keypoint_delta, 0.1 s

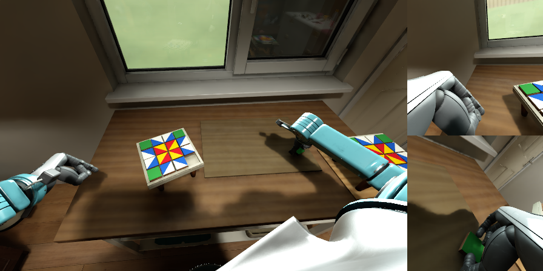R 400 545 419, -2 100 -1, 89 2 46, 21, tips 17 21 106, 17 70 107, 7 44 73. L -312 400 237, 41 83 37, 62 4 -79, 0, tips 21 -44 80, 18 -47 124, 6 -43 74. Base. Head -28 47. Camera 1337, 0 73 68, 100 0 0

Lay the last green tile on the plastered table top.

R481476496516501505486501493t500504499i500496499m500500498 L500500500t501499500i500500500m500500500 B500500500 E499500
